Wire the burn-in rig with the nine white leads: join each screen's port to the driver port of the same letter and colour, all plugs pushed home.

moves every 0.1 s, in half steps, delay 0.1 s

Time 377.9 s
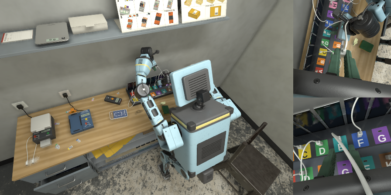C551 R553774516476581554591500541029e642717485 L533708495539590517540500409010e506690415

R589456471496500499500e586468507 L527514519504498498500
R592458474494500497504e589470503 L533518524505498495500
R594460478492500497500e586474497 L542522529507498495500
R595460482491500495504e590478493 L544522533507498495500
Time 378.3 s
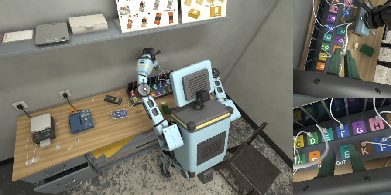C551 R572764509477582552591500541033e661709486 L538711498540589520541501409010e507692417

R597464484489500493500e591484489 L545524535507498495500
R597462486487500494504e591484483 L545522535507498495500
R597460486487502494500e588484477 L544524533507498495500
R597462486487502494504e585490473 L544526533507498493500
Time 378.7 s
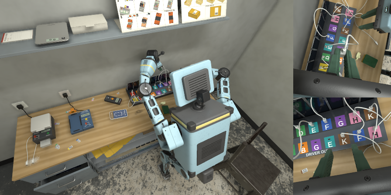C551 R592755505479587546591500541041e681705483 L548716506543587525543505410010e510694421

R595462488487500494500 L546528533507498493500
R597462488487500494504 L549536534507496493500
R597462486487500494500 L551550536507496493500
R595460486487500494504 L553558538509498493500
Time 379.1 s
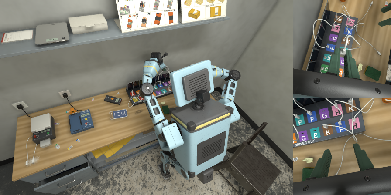C551 R614747501484591538592500540049e700704477 L558722513547583530545507411010e514699425

R597462488487500494500 L555568537509498491500e515540520
R595462488487500494500 L553576536507498491500e516542518
R583466488489500495500 L544582529505500491500e512548517
R569472491491500495503 L531588520503500492500e506552513
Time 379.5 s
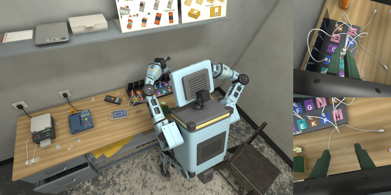C551 R634738498487595529591500540053e715706468 L570737521551578536547509412010e518708429

R548482494493500495500 L513594506499502492500e493558505
R530488496494502497500 L501598496497506492500e488560503
R516494498 L493600491495506493500
R506498499500500500500 L488600485495506491500
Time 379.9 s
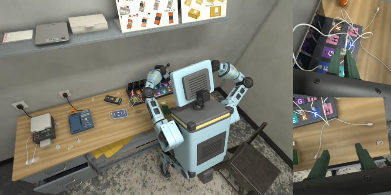C551 R646734496490597524592500540056e721708463 L574757523557575534545507411010e517720431

R500500500 L483596480497506490500
L477586477497506492500
L477572475497504494500e474544483
L479560476499502494500e473534481
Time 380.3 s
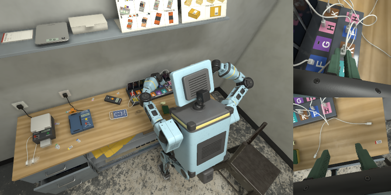C551 R646733496490597524592500540056e721708462 L571778519563572529541501409010e513735429

L484544484501502496500e480526484
L489532489
L495520493
L498510498
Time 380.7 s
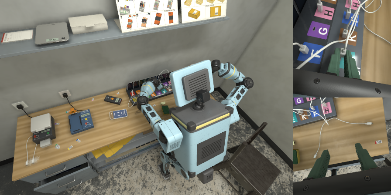C551 R646733496490597524592500540056e721708463 L567789515566570529540500408010e509741426

L498506500
hold
hold
L496502499
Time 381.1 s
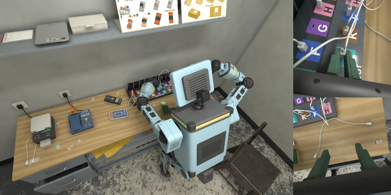C551 R646733496490597524592500540056e721708463 L567790515565570529540500408010e508742426

L492504497
L494508497498500498500
L498512498
L504510501500500500500
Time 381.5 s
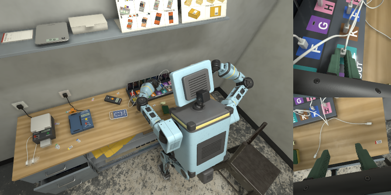C551 R646733496490597524592500540056e721708463 L565792514566570528540499408010e508742426

L508504503
L509508505
L506510503
L500516498
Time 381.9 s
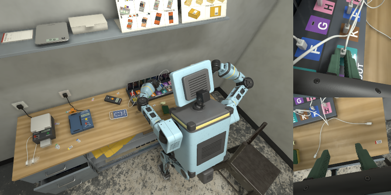C551 R646733496490597524592500540056e721708463 L566792515566570528540499408010e509743426

L491526495
L491540495
L494552497
L496554497
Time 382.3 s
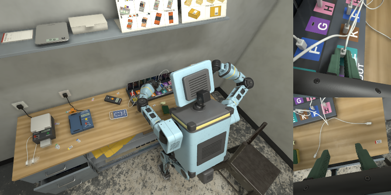C551 R647733496490597524592500540056e721708463 L566793515568567530540500408010e508745425

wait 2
L494546497
hold
L494542497
L496524499
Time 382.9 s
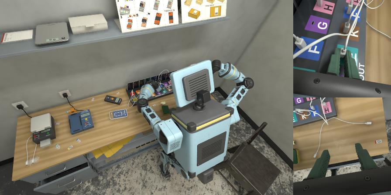C551 R647733495490597524592500540056e721708463 L566794515568567530540500408010e509746425

L498506498e503480506
L500502498
hold
L498500498
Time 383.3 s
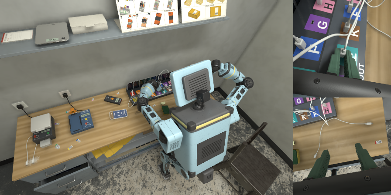C551 R646733496490597524592500540056e721708463 L566794515566569529540500408010e509744426

hold
L498500498498500500510
hold
hold
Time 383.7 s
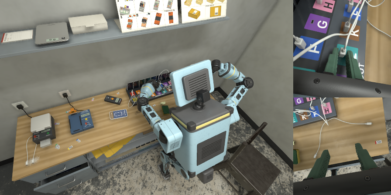C551 R646733496490597524592500540056e721708463 L566794515566570528540499408020e509744426

hold
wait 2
L498494498
L494484497500500500505
L487462496
